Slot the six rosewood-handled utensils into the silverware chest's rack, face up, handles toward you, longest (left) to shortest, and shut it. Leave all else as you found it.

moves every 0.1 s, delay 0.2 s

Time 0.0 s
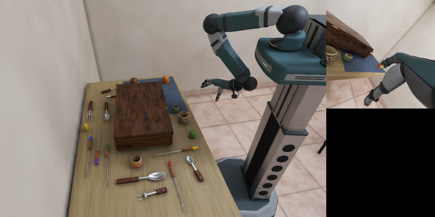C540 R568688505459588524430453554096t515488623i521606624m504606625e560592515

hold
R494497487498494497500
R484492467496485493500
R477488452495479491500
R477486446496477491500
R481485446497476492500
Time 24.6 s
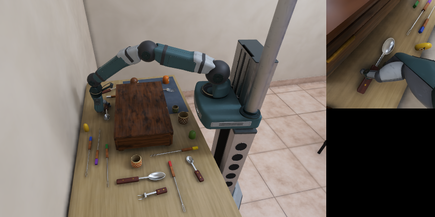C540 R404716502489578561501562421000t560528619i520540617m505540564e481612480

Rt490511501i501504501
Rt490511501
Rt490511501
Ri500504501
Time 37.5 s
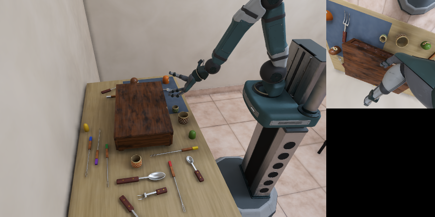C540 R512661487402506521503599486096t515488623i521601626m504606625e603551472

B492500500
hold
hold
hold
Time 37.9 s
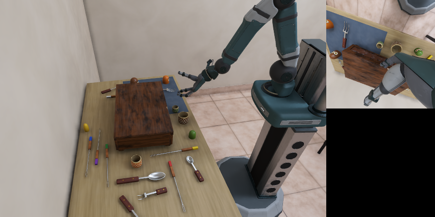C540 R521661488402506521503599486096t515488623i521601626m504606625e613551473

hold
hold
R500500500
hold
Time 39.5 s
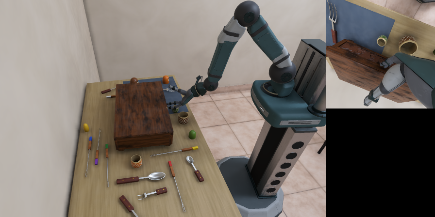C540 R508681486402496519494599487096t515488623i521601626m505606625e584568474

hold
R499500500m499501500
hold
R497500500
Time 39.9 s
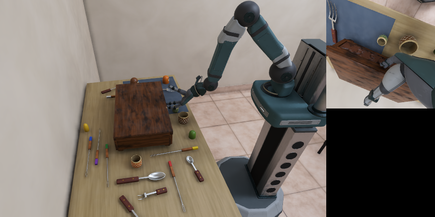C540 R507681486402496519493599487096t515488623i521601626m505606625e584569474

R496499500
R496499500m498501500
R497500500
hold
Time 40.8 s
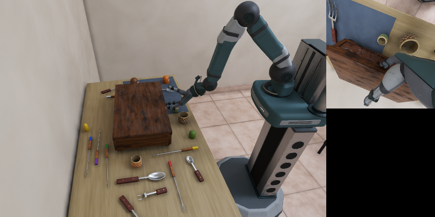C540 R506680486402495518492599487096t515488623i521601626m504607625e583569474

R504495499501500520500m498496501
R504494499502500522500m498494501
R503492499502500523500m498493501
R501487499501500523500m498493501
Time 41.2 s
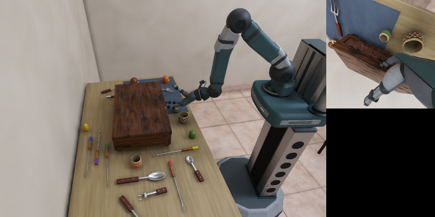C540 R510678485406471518468594489096t515488623i521601626m505611625e577576475

R497480499501500522500m498494501
R491470499501500515500
R485461498500499508500
R480454498m499499501
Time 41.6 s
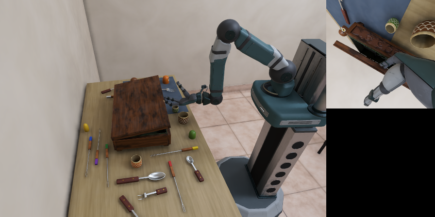C540 R510671485418445516443582491096t515488623i521602626m503604625e568586475

R477453498500499502500m500499501
R473454497m500499501
R469455496500499501500m501499501
R465457496500499500500m501500501
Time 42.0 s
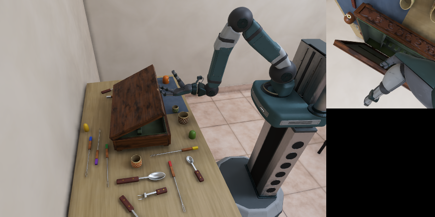C540 R502652484421441515439579490096t515488623i521602626m503605626e578574474

R463460496500499498500m501500500
R461463495499499497500m500501500
R460465495499499496500
R458469495500499494500m500501500
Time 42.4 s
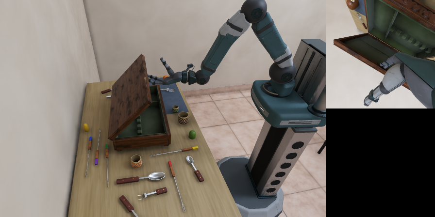C540 R487634482419442514441580489096t515488623i521602626m504605626e589564472

R458473495500499492500
R460477495500499491500m500500499
R462481495500499490500
R463484495500499489500
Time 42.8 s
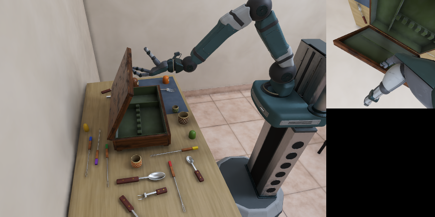C540 R469622480414451513449585488096t515488623i521602626m504607626e592562471

R465486495499499489500m500499500
R469490496499499491500
R472494496500499494500
R473496496500499495500m500498501
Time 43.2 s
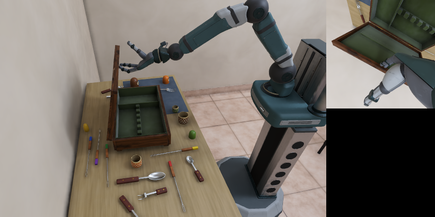C540 R453616478407464512463592487096t515488623i521602626m504608625e589563471

R474496496500499496500
R475496497500500496500
R477497497500500495500
R482498497500500495500m500498500
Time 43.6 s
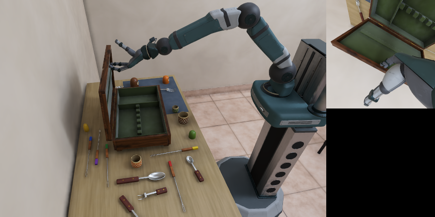C540 R441614477405471511470594487096t515488623i521602626m504607625e583569470

R488499498500500495500
R504501500500500495500m500500499
R520503503500500494500m500501500
R532505505500501492500
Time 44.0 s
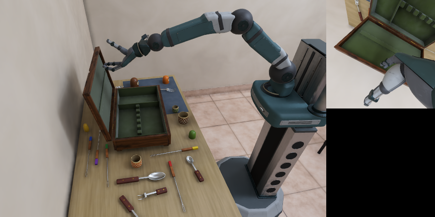C540 R434614476403479511477596486096t515488623i521602626m504605625e577575470

R536509506500501488500
R536514507500501485500
R533515507500501483500
R524512505499501487500
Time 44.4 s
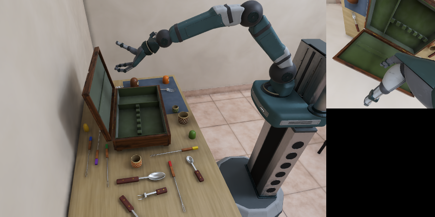C540 R448617478401493512491599487096t515488623i521602625m504606625e585567470

R514507503499501492500
R506504502500500496500
hold
hold
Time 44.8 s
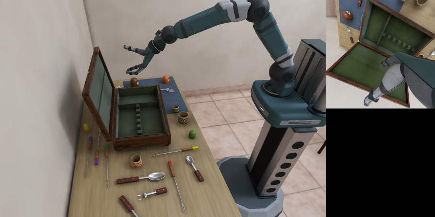C540 R457622479401509513507599486096t515488623i521602625m504606625e590563471

hold
Rt515507501i501505499m500488501
Rt516515502i501492502m500484501
Rt514529504i502484504m499485501
Rt509528501i503484503m499484499
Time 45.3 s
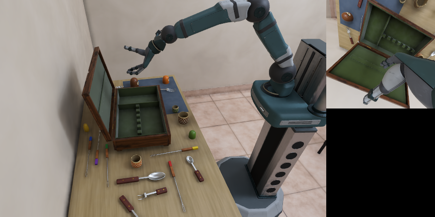C540 R457623479401509513507599486096t523491624i521604625m504600626e590563471

Rt507527499i502484502m500485498
Rt507519498i500484501m501485498
Rt506513497i499484499m501485496
Rt506507498i498484499m501486496
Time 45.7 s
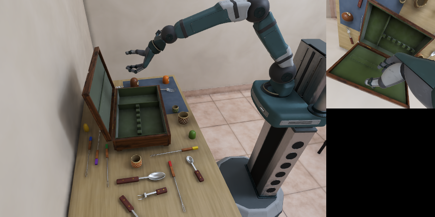C540 R457623479401509513507599486044t536523626i524584629m504580625e590563471

Rt506504498i498484498m500486495
Rt506502498i498485496m500487494
Rt506501498i499486496m500487493
Rt506500498i499490496m501488492
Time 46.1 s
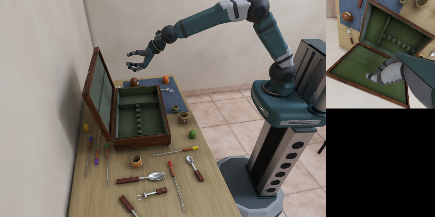C540 R457623479401509513507599486015t543533623i522563628m504563620e590563471

R503501498499500499500t506500498i499491496m501489492
R517508484496501496500t506500498m500489491
R532515469493501493500t506500498i500495497m500490491
R541518461493501492500t505500498i500497497m499491490
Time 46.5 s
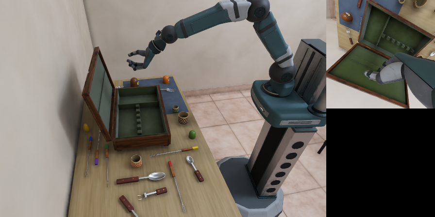C540 R458623478401511513509599485000t551533621i520549622m506548610e591563471

R542520460493501491500t505500498i500497497m500492490
R541520460493501490500t505501499m500492490
R541520459493501490500t505501498i500499499m501493489
R542520458494500490500t505501498m501494489
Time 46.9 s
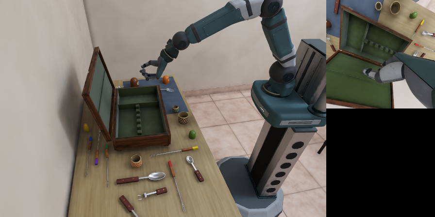C540 R475632463404523513520595474000t557534618i520544618m505536598e599557467

R542520458495500490500t504501498m500495489
R542520459495500490500m500497491
R542520459496500490500m500499493
R542520458497499489500t501500499m500501495
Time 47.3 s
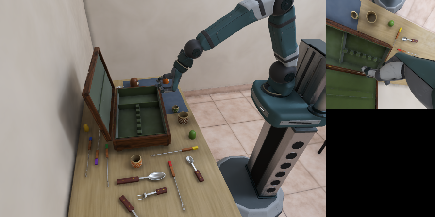C540 R493641446408538511532588466000t563535616i520543618m505529585e607554463

R541520457498499489500m500502496
R541520457498499490500t501500499m500502496
R542520458499499490500t501501499m500502496
R543520458500498490500m500502496
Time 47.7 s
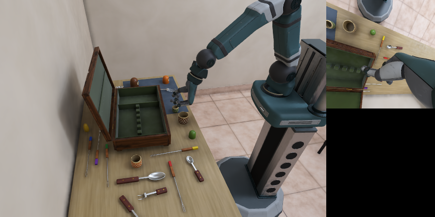C540 R510650429414551508545581463000t564535615i520543618m505530577e611552459

R543520457500498490500m500502496
R542520457501498490500m500502496
R543521457502498490500m500503496
R543521457502497491500m500503497
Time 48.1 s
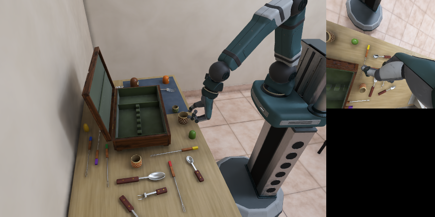C540 R528659412422563506556574463000t565536614i520543618m505532572e613553454

R543521457503497492500m500503497
R543521457504497492500m500503497
R542520458505497492500m500503497
R538518462505498494500m500503497
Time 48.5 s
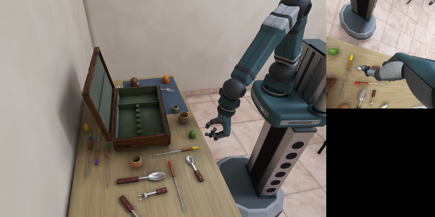C540 R546668395431572506567567468000t565536614i520543618m505536568e613555446

R532515469504498495500m500503497
R522511478503499497500
R513506487502499498500m500501499
R506503494
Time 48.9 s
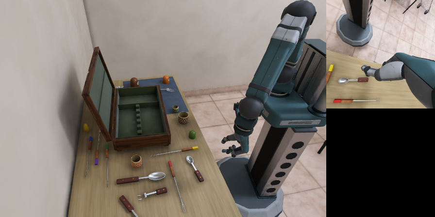C540 R561675381437577509573563475000t565536614i520543618m505540564e613559435

hold
hold
hold
B502500497
B508500488
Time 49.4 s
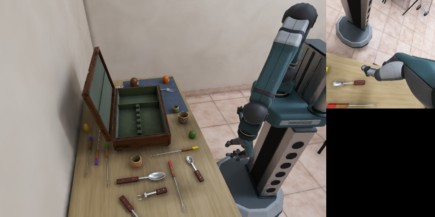C540 R563676379438578510574562476000t565536614i520543618m505540564e613561432

B517500475
B526499462
R497501501 B533499450
B539498441
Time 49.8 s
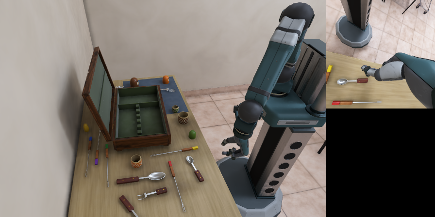C540 R557676382438578512573563473000t565536614i520543618m505540564e608561433

B545497433
R499500501 B549497427
R499500502 B551496425
B552496424
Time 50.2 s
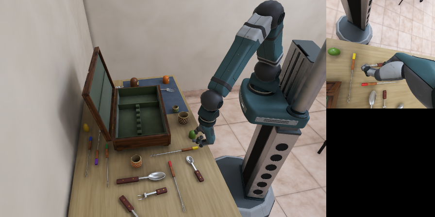C540 R527676401441578522568563461000t565536614i520543618m505540564e586561442

B551496426
B549497430
B545497435
B539498443
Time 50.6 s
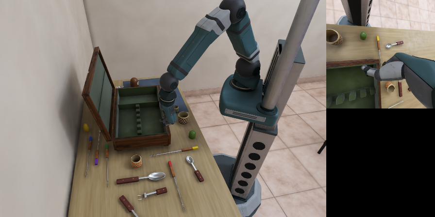C540 R492677434448578535557562447000t565536614i520543618m505540564e560561461

B532498452
R501499499 B525499464
B516499476
B508499489
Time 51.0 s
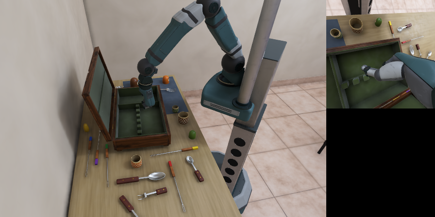C540 R471677464455578544547562437000t565536614i520543618m505540564e542561479

R502499498 B504499502
B508499517
B516500532
R499501500 B524500547
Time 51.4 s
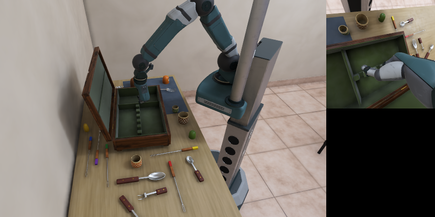C540 R466676472457578546544562436000t565536614i520543618m505540564e538561483

B529501559
R500500499 B534502569
B537502575
B538502577
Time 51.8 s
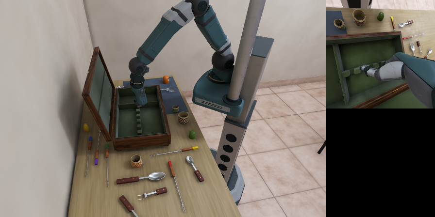C540 R461676461452578540552562441000t565536614i520543618m505540564e532561481

B538503578
R501500499 B537503576
B534502568
B529502557
